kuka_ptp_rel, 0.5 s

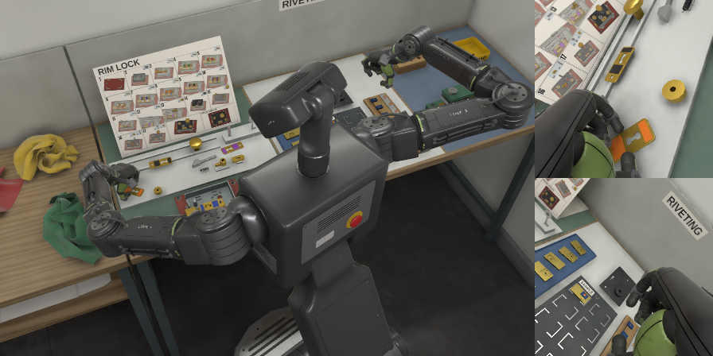R joints 72 122 -66 123 100 -54 4, 298 -488 1098, 0 1 -100, 100 -1 0, 22, tips 16 21 107, 16 73 108, 6 43 74, -10 40 66, -22 39 60. L joints 62 34 -75 52 104 -48 -54, 607 221 824, 1 -1 -100, -57 82 -1, 14, tips 18 -26 107, 18 -66 108, 6 -44 68, -10 -40 61, -21 -40 55. Torso joints 469. Base. Camera -542 517 2169, 53 -38 -76, -60 -80 -2

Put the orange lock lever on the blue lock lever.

R: PTP_REL {A1 0.03, A2 0.07, A3 -0.04, A4 0.02, A5 0.04, A6 0.02, A7 -0.05}
R: GRIP(22.7)
L: PTP_REL {A1 1.46, A2 1.67, A3 -0.12, A4 3.25, A5 -1.18, A6 -1.02, A7 3.00}
L: GRIP(0.0)
L: SET_middle({middle_x 0.0, middle_y -0.1, middle_z -2.8})
L: SET_ring({ring_x 0.0, ring_y -0.1, ring_z -1.0})
L: SET_little({little_x -0.2, little_y -1.3, little_z -2.4})
